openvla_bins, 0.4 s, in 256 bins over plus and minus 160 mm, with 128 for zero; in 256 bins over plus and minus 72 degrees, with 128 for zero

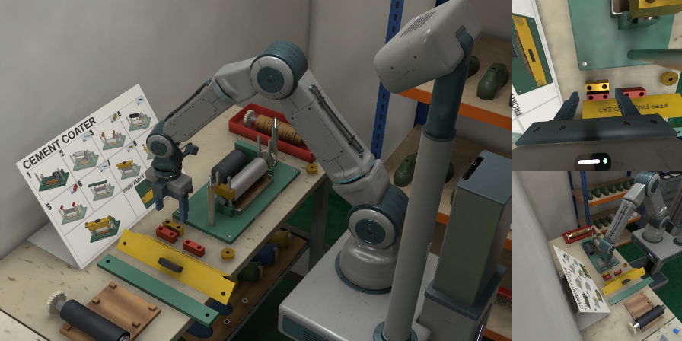R -211 101 1698, -1 78 63, 84 35 -42, 68. Base. Camera 1208, 1 -78 -62

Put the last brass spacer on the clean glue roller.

128 140 138 127 127 127 157 128 128 128
